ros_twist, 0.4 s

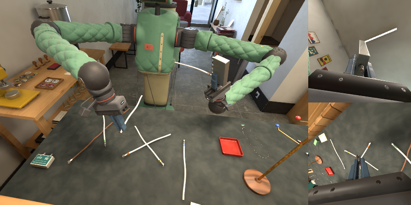R 897 -23 979, 13 34 -93, -17 -92 -35, 7. L 683 324 1120, 18 -32 93, -59 72 36, 22. Camera 1231 133 1407, -75 -8 -65, -14 99 3

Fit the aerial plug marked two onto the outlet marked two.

right_twist: {linear: {x: -0.146, y: 0.161, z: 0.097}, angular: {x: 0.49, y: 0.05, z: 0.47}}
right_gripper: {position: 0.000}
left_twist: {linear: {x: 0.000, y: 0.000, z: 0.000}, angular: {x: 0.00, y: 0.00, z: 0.00}}
left_gripper: {position: 0.000}
